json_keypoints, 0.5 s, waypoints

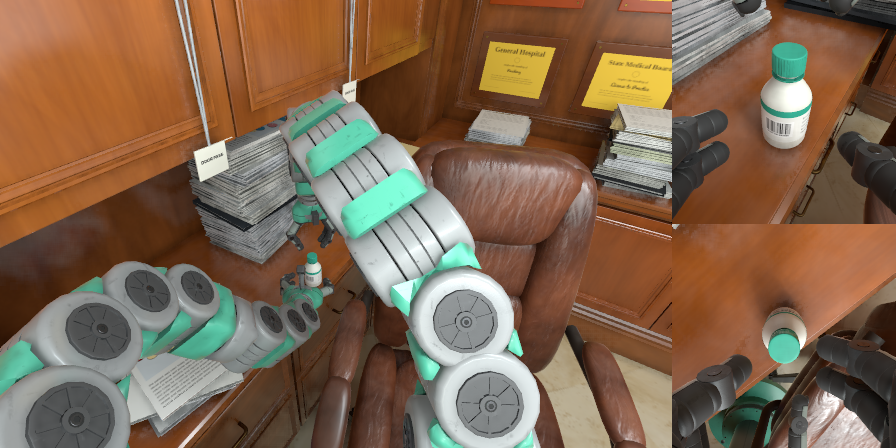R 676 -352 906, 9 -1 -100, -17 -98 0, 41, tips 0 -30 146, 12 29 146, -12 29 147. L 619 -312 833, 75 -50 -43, -56 -83 0, 71, tips 0 44 146, 12 -44 147, -12 -44 147. Camera 25 -44 1506, 69 -41 -60, -51 -86 0
{"right": {"points": [664.9, -350.4, 1025.2, 680.9, -322.0, 905.7, 670.2, -382.5, 905.6], "thumb": [0.0, -29.7, 145.6], "index": [11.5, 28.9, 146.4], "middle": [-11.5, 28.7, 146.6]}, "left": {"points": [529.0, -252.1, 884.0, 593.6, -350.3, 832.4, 644.4, -274.5, 832.6], "thumb": [0.0, 44.1, 145.8], "index": [11.5, -44.2, 146.9], "middle": [-11.5, -44.2, 146.9]}}

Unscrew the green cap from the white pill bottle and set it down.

{"right": {"points": [669.1, -350.3, 1028.0, 690.8, -327.2, 908.6, 660.5, -376.8, 907.7], "thumb": [0.0, -28.3, 145.6], "index": [11.5, 26.9, 147.0], "middle": [-11.5, 27.4, 147.1]}, "left": {"points": [567.0, -279.9, 835.7, 639.2, -377.1, 798.6, 684.3, -310.0, 798.6], "thumb": [0.0, 38.1, 144.7], "index": [11.5, -37.1, 146.3], "middle": [-11.5, -37.1, 146.3]}}
